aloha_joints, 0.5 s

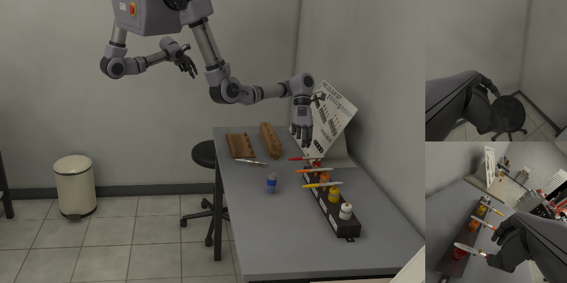R joints 9 16 79 -14 -108 125, 379 -488 177, 5 -1 -100, -66 -75 -3, 27, tips 15 26 124, 22 68 125, 5 68 125, -11 40 66, -27 38 59. L joints -23 1 124 -14 -58 63, 388 301 253, 36 -30 -88, -64 -77 0, 28, tips 15 -17 125, 23 -76 126, 5 -43 74, -11 -40 66, -27 -38 59. Torso joints 718. Base. Camera -733 -1442 826, 53 74 -42, 82 -58 1
[-0.399, 0.024, 2.165, -0.249, -1.021, 1.104, 0.29, 0.015, -0.017, 0.125, 0.023, -0.076, 0.126, 0.005, -0.043, 0.074, -0.011, -0.040, 0.066, -0.027, -0.038, 0.059, 0.159, 0.284, 1.381, -0.245, -1.893, 2.173, 0.28, 0.015, 0.026, 0.124, 0.022, 0.068, 0.125, 0.005, 0.068, 0.125, -0.011, 0.040, 0.066, -0.027, 0.038, 0.059, 0.718, 0.000, 0.000, 0.000]

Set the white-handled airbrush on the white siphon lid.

[-0.399, 0.023, 2.165, -0.250, -1.020, 1.104, 0.29, 0.015, -0.017, 0.125, 0.023, -0.076, 0.126, 0.005, -0.043, 0.073, -0.011, -0.041, 0.066, -0.027, -0.038, 0.059, 0.136, 0.283, 1.426, -0.222, -1.944, 2.218, 0.28, 0.015, 0.025, 0.124, 0.022, 0.068, 0.125, 0.005, 0.068, 0.125, -0.012, 0.040, 0.066, -0.027, 0.038, 0.059, 0.718, 0.000, 0.000, 0.000]
